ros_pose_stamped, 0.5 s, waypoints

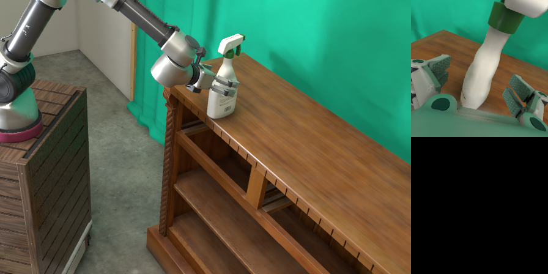R 909 59 1091, 55 72 -42, 80 -60 0, 112. Camera 1038 -1349 1860, -9 81 -57, 98 18 10
pose: {position: {x: 0.9094, y: 0.0592, z: 1.0907}, orientation: {x: -0.753, y: -0.377, z: -0.482, w: 0.239}}
gripper: {position: 0.1119}

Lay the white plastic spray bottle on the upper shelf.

pose: {position: {x: 0.9172, y: 0.0702, z: 1.0858}, orientation: {x: -0.753, y: -0.376, z: -0.484, w: 0.239}}
